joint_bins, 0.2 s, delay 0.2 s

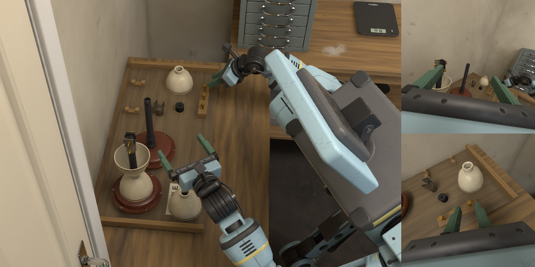R joints -18 20 74 127 -130 68 13, 183 -683 100, 49 -51 -71, -72 -69 0, 32. L joints 84 -9 -52 91 -112 35 -20, 468 -272 323, 9 -100 3, -100 -9 -1, 110. Torso joints 336. Base. Camera 822 651 1523, -27 -60 -76, -92 40 1

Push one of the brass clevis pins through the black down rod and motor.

129 128 126 126 127 126 127 73 128 128 128 128 128 128 128 255 128 128 128 128
